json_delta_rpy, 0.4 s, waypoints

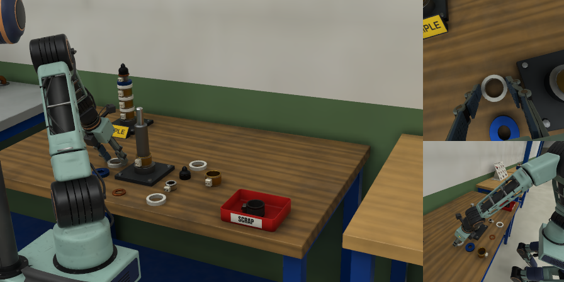R 572 294 27, 51 -1 -86, -2 -100 0, 57. Base. Camera -905 -821 818, 82 42 -38, 44 -90 -4

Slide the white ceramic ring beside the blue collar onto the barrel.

{"arm": {"position": {"x": -0.8, "y": -1.9, "z": 44.7}, "grip": 0.37}, "base": {"forward": 0.0, "left": 0.1, "turn_left": 0.0}}
